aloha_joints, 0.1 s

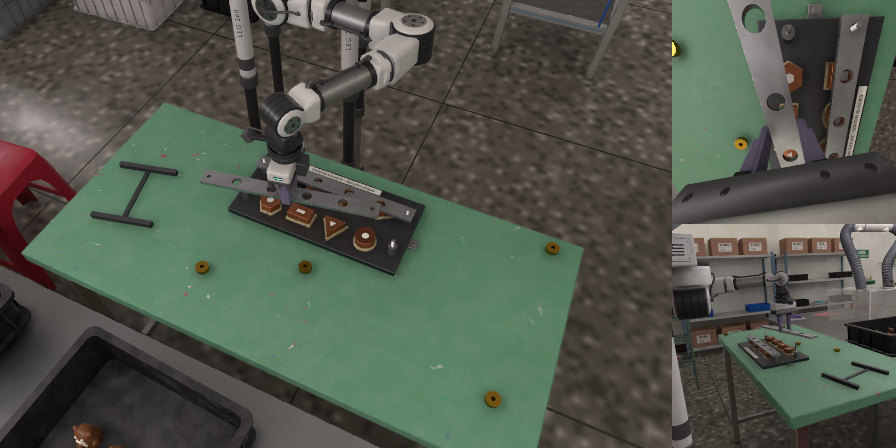R joints -72 94 86 113 -95 -92 51, 676 120 113, 0 -1 -100, -100 5 0, 35. Torso joints 612. Base. Camera 1381 355 1023, -57 -11 -81, -19 98 0
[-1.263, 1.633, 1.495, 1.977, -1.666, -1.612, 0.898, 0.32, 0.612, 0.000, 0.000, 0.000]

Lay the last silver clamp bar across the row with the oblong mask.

[-1.322, 1.620, 1.515, 1.930, -1.632, -1.603, 1.155, 0.00, 0.611, 0.000, 0.000, 0.000]
